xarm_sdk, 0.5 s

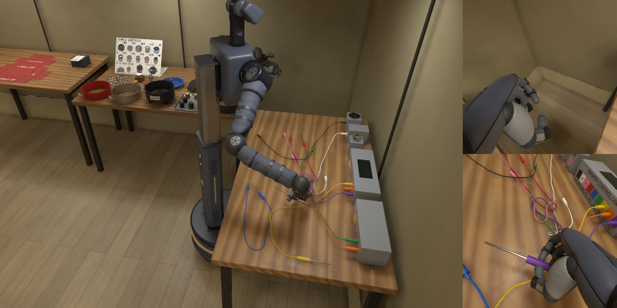R 112 -565 893, -25 26 -93, 88 46 -11, 2, tips 17 34 106, 18 57 108, 7 45 63, -10 42 56, -22 42 51. L 441 350 1024, 14 -31 -94, -91 -42 0, 12, tips 17 -27 107, 17 -66 108, 6 -44 74, -10 -40 66, -21 -39 60. Base. Camera -518 -1590 2032, 25 76 -60, 95 -32 -1
right.set_servo_cartesian([112.1, -564.6, 892.8, -173.0, -20.1, 114.9])
right.set_gripper_position(18)
right.move_thumb(17.4, 33.9, 106.1)
right.move_index(18.5, 56.9, 107.7)
right.move_middle(6.7, 44.8, 63.0)
right.move_ring(-10.4, 42.3, 56.3)
right.move_little(-22.2, 41.8, 50.9)
left.set_servo_cartesian([440.9, 349.8, 1024.1, 179.7, -20.0, -64.8])
left.set_gripper_position(110)
left.move_thumb(17.0, -27.4, 106.6)
left.move_index(17.3, -66.2, 107.6)
left.move_middle(6.1, -43.6, 73.8)
left.move_ring(-9.6, -40.2, 65.8)
left.move_little(-21.1, -38.7, 59.7)
base.move(0.0, 0.0, 0.0)

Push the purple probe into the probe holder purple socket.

right.set_servo_cartesian([114.1, -586.1, 910.8, -168.7, -19.6, 80.7])
right.set_gripper_position(0)
right.move_thumb(18.6, 38.7, 104.1)
right.move_index(19.8, 50.3, 104.4)
right.move_middle(6.6, 44.9, 62.9)
right.move_ring(-10.6, 42.5, 56.2)
right.move_little(-21.8, 41.9, 51.1)
left.set_servo_cartesian([440.8, 349.8, 1023.9, 179.7, -20.0, -64.8])
left.set_gripper_position(109)
left.move_index(17.3, -65.8, 107.6)
left.move_middle(6.5, -43.9, 74.0)
left.move_ring(-9.7, -40.2, 65.8)
left.move_little(-20.9, -38.7, 59.7)
